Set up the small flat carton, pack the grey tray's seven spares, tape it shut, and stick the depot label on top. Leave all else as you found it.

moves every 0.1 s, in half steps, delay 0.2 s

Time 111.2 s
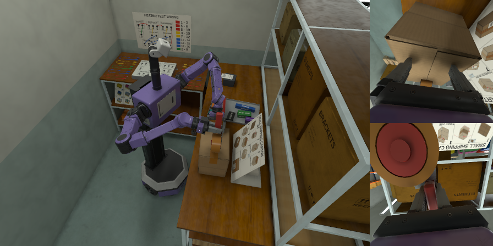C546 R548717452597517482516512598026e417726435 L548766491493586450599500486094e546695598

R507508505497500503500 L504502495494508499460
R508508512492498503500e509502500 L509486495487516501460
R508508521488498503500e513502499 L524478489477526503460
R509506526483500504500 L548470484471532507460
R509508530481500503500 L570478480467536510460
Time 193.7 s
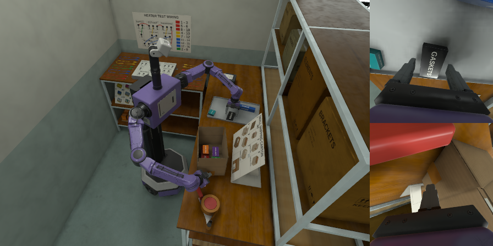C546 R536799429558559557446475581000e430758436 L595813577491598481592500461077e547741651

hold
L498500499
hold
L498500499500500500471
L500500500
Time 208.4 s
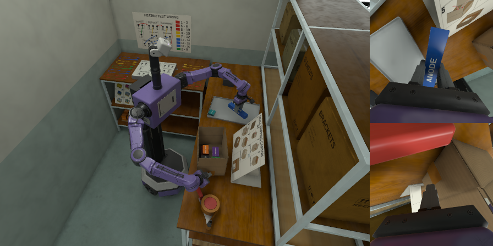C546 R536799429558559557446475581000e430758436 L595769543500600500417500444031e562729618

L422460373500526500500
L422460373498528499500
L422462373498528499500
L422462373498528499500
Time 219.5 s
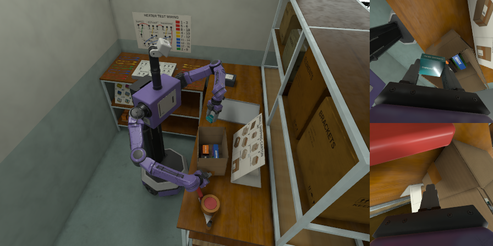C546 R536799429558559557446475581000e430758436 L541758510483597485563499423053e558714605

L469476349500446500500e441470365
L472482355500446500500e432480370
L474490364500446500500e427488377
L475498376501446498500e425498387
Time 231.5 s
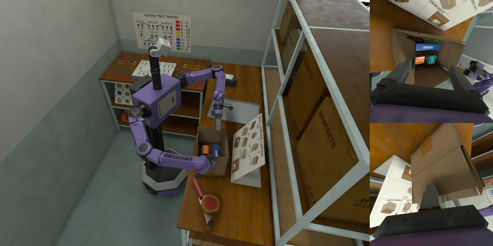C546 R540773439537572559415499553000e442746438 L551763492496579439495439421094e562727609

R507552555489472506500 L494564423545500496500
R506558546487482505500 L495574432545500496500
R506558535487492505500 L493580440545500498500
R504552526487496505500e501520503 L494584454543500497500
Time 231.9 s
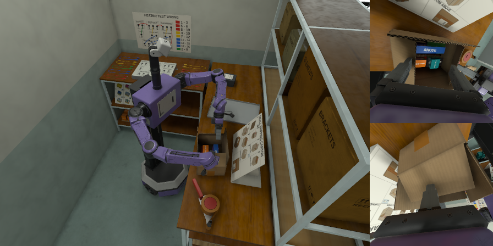C546 R540778448522576562406500534000e449746440 L551769481497591459494459409094e559723587

R504546515489500504500 L494584465540500498500
R503538508492500503500 L495578476536500498500
R503532503 L497568486531500498500
R502524501496500500500 L499556493524498500500
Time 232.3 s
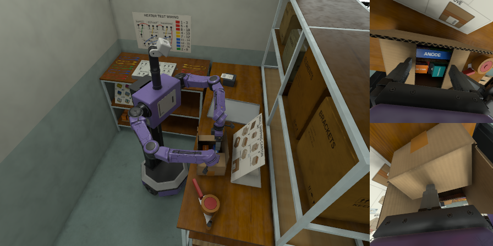C546 R541785453518580557405499530000e450748441 L550781473499598482493482402094e551725567

R501512498498502499500 L499542497518498499500
R501468487501510498500 L501530498
R500422474503518497500 L500518500504500500500
R498378464504524495500e480452487 L500510500
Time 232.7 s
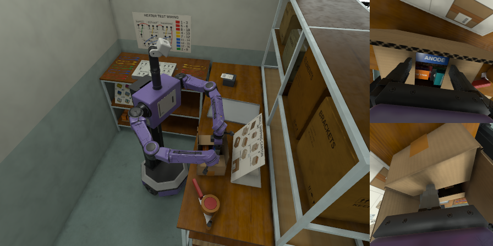C546 R541789453517582555405500530000e450749441 L550790472500600498494498400094e544729556

R490364463506530496500e470450485
R468380484507536494500 Le504508502
R441408505509542493500
R414440532510546491500
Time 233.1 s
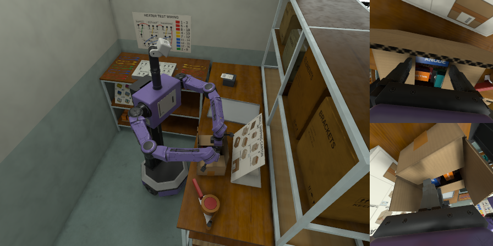C546 R541774449524580555408501540000e447744439 L550792471500600500494500400094e543730555

R394464548512548492500
R386480557512550492500
R383490563512550492500
R384496565512550492500
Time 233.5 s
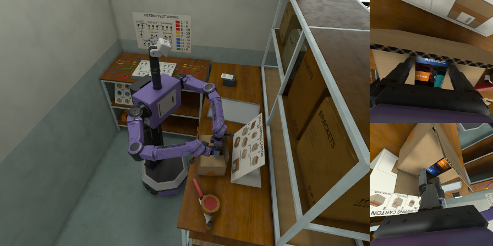C546 R530762452540577550421502561000e427741434 L550792471500600500494500400094e543730555

R394508569512546492500
R428544571511534494500
R472576569508522497500
R515574550
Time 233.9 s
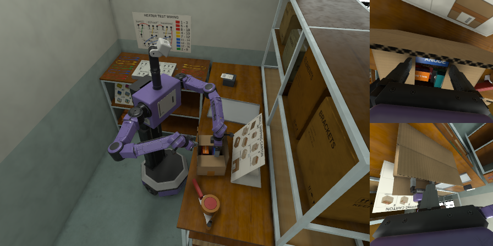C546 R512760461557572541440501580000e400741435 L550792471500600500494500400094e543730555

R543550527e538518488 Le502502501
R553522508
R557510499499500502500
R559510495498500504500
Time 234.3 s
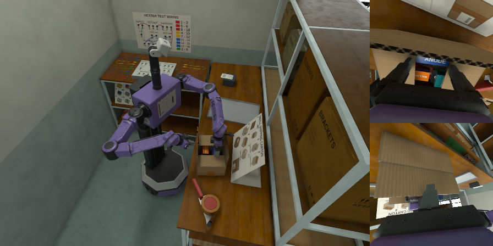C546 R511770470561570538448499586000e395742437 L550792471500600500494500400094e543730555

R561516496496500505500
R563526495496500505500
R563534495496500505500
R558542497497500507500
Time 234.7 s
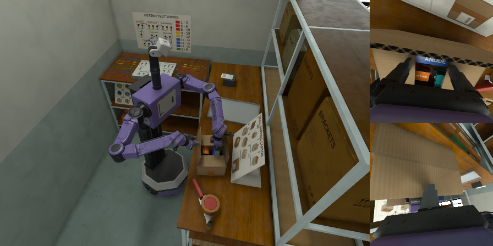C546 R519772470560571537448499585000e404744434 L550792471501600500494500400094e543730555

R550546495497500507500
R540548498497500507500e548518499
R531550498497500507500
R525554498497500507500
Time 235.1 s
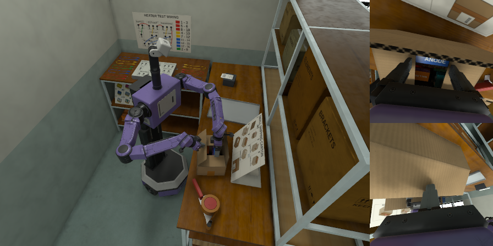C546 R528776469559573536448500585000e414745433 L550792471500600500494500400094e543730555

R518554499497500507500
R509550500497500507500
R503542499
R500530500
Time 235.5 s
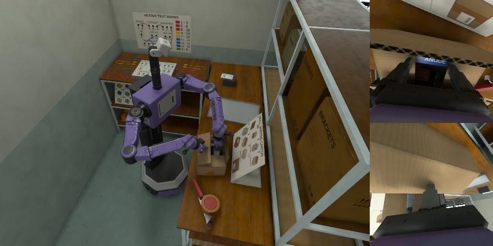C546 R533783469557575535448500586000e420747433 L550792471500600500494500400094e543730555

hold
hold
hold
hold
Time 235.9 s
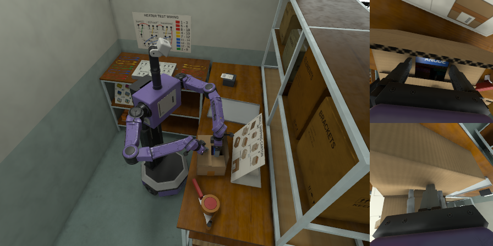C546 R534787469555576534448500586000e421748433 L550792471500600500494500400094e543730555

L500466500499486506500
L498428499497470512500
L497402503495458515500
L496400509493452517500e510456526
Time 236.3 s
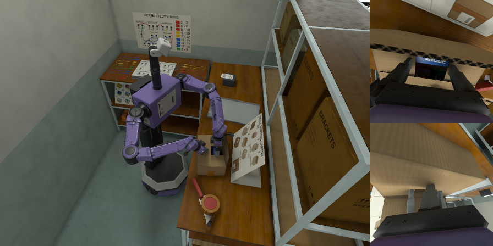C546 R534787469555576534448500586000e421748433 L549791471500600500494500400094e543730555

L497410516494452519500
L498420519494452519500
L498424521494452519500
L498426521494452519500
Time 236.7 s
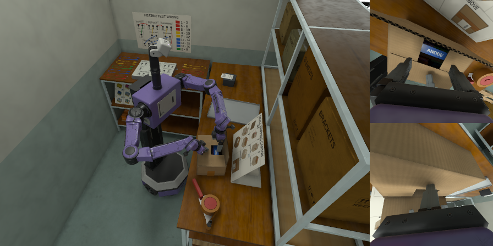C546 R534787469555576534448500586000e421749433 L549777472492600496518497402094e544723558

L501434522494452519500
L505446524494450519500
L513462525494452519500
L518478529494452519500e531490559
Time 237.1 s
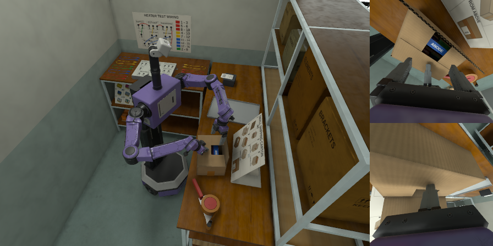C546 R534787469555576534448500586000e421749433 L549765476484598489543497410094e547717565

L523488532494452519500e532496562
L525492533494452519500e531498564
L528492532494452519500e527496564
L528492532494452519500e525496563
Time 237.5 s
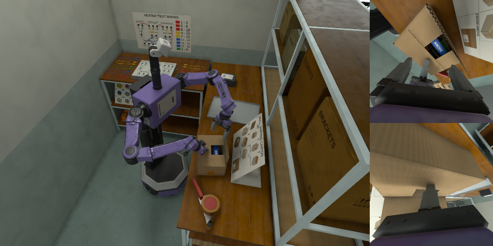C546 R534787469555576534448500586000e421748433 L551760480478596480565499424094e551714574

L528492532494452519500e520496563
L528492532494452519500e518496564
L528494532495452517500e516498564
L527496529495452517500
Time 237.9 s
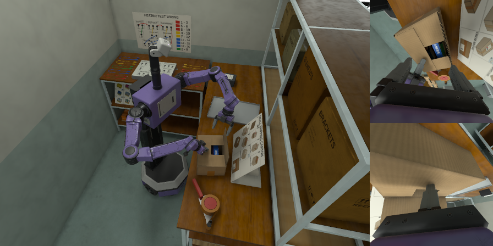C546 R534787469555576534448500586000e421748433 L555759485475592471583504444094e555714584

L521514522494452519500
L515536515494452519500
L508558506494452519500
L502566501495454517500
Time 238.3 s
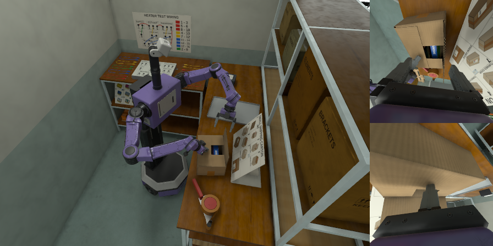C546 R534787469555576534448500586000e421748433 L559758490476589461594511467094e557713593

L485550500494466513500
L467528501497480507500
L454510502
L449508502500498500500
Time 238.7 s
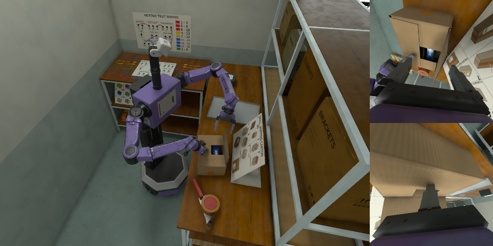C546 R534787469555576534448500586000e421748433 L560767490478585453598520490094e559715599

L449518502500500496500e498494506
L451528503500500491500
L453540503500500489500
L457548503501502487500
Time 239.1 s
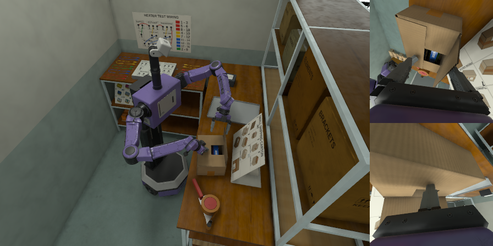C546 R534787469555576534448500586000e421748433 L553769491479585451598520494094e558713601

L462556503501502487500
L469560502501502487500
L473558501500500489500
L478556501500500489500
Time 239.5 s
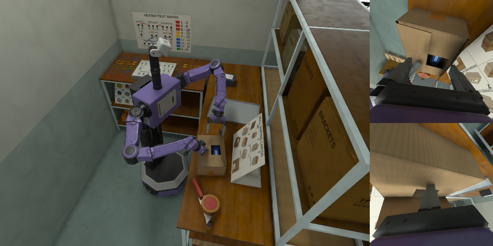C546 R534787469555576534448500586000e421748433 L547774491486586451599512493094e557711601

L480550502500500491500
L484544502501500492500e497498486
L488540502501500492500
L493536501502500494500
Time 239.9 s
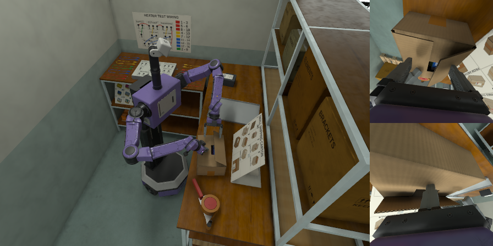C546 R534787469555576534448500586000e421748433 L544781491493586450600504493094e556709599

L497532501
L500530500
hold
hold
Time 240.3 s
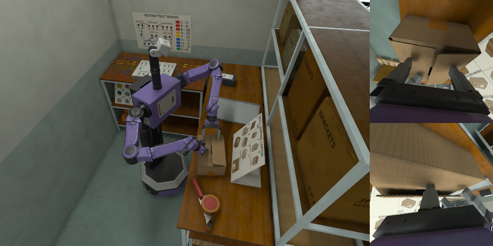C546 R534787469555576534448500586000e421748433 L542786491497586449600499493094e555708597

hold
hold
R498492499499500502540
R498478499499498502540
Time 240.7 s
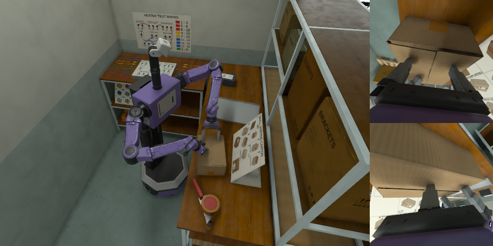C546 R533787469555576534448500586000e421748433 L542788492497586450600499493094e555709596

R497456497494490504540
R497442492487480505526
R496444485480470506500
R493456475474464509500e530478502
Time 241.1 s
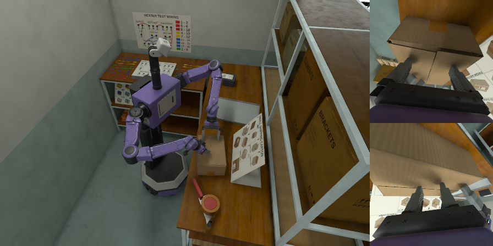C546 R533785469554577534447500585043e421747433 L542788492497586450600500493094e555709596

R491472461472458510500e530484502
R487484449471456511500e530490502
R486494437471456511500
R485502430471456511500
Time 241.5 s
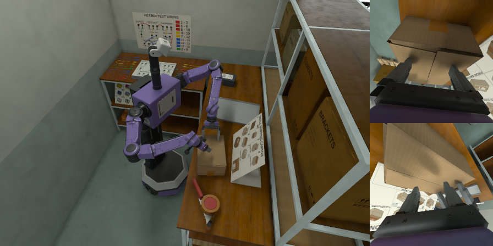C546 R532777466546583533433507574060e425743433 L542787492496586450600500493094e556709596

R483510423469456511500
R483518419469456511500
R483524414469458511500
R483530410469458511500
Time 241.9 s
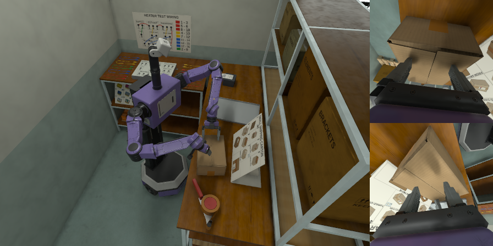C546 R529776456533590529417513555060e429742434 L542787492496586450600500493094e556709596

R482534407469458511500e514508502
R480538404469456511500
R481542402469456511500
R481546402469456511500
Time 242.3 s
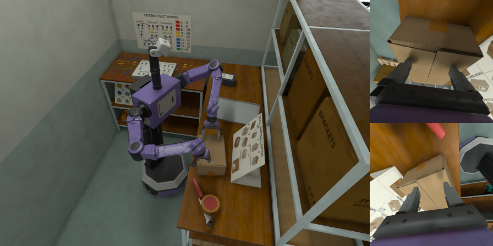C546 R526780442523595520406516532060e431741434 L542787492496586450600500493094e556709596

R481550402469458511500
R483552403469458511500e509522504
R483552403469458511500
R484550406469456511500
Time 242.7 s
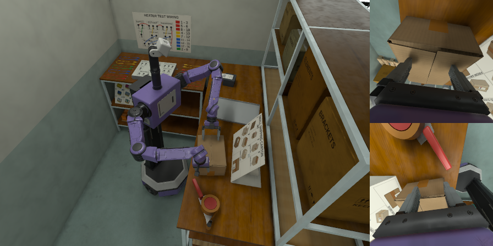C546 R523787427514599509401514506060e433743435 L542787492496586450600500493094e556709596

R485548409469456511500
R487542414470458509500
R489532430475466507500
R493522447481474505500
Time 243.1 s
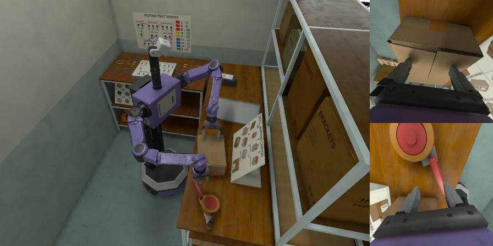C546 R521794413508600496402507481060e435746435 L542787492496586450600500493094e556709596

R496512468488484503500
hold
hold
hold
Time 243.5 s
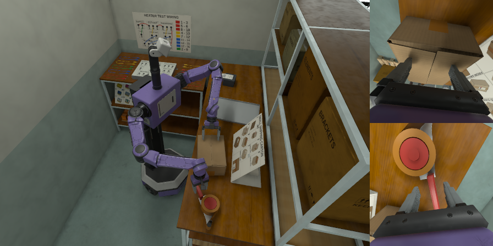C546 R519799403506599486406501465060e435747436 L542787492496586450600500493094e556709596

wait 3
R503502499
R505502498
hold
hold
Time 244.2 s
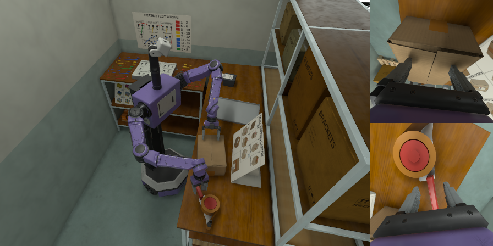C546 R519799402506599484407500464060e436747436 L542787492496586450600500493094e556709596

hold
hold
R503528499500502500500e499516502
R505554498e505528504
R505576498e507534505
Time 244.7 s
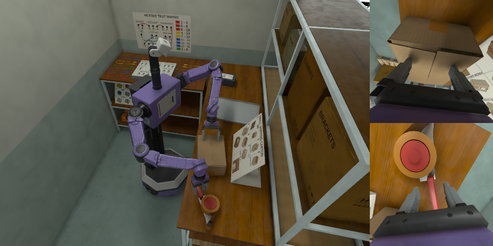C546 R519799402506599484407500464060e436747436 L542787492496586450600500493094e556709596

R505580498e508536506
R503574497
R503564499
R503544499
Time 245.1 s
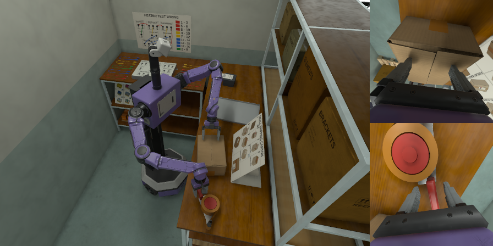C546 R520809402506599484407500465060e437752436 L542787492496586450600500493094e556709596

hold
hold
hold
hold
